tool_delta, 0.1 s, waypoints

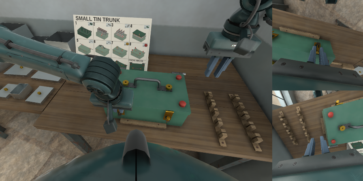R 250 258 310, 0 100 0, -99 0 14, 19. L -62 362 237, 3 96 26, -99 -1 13, 12. Base. Head 0 48. Camera 1279, 0 74 67, 100 0 0

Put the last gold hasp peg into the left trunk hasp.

R500500500 L501500503500500500489 B500500500 E500500
